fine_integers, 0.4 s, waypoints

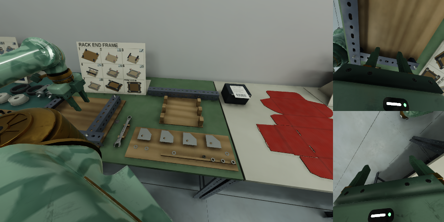R 341 -457 208, 0 -1 -100, 0 100 -1, 110. L 197 579 116, 0 0 -100, 81 58 0, 48. Base. Head 42 46. Camera 179 54 448, 51 47 -72, 67 -74 0
34126,-45704,20783,-43,31403,-129,11000,19672,57862,11557,-14359,-27919,-49,4767,0,0,0,7394,7999

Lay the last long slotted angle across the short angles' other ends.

34118,-45713,20762,-41,31406,-115,11000,33979,51588,11700,-14379,-27957,-56,4767,7,4,0,7367,7995
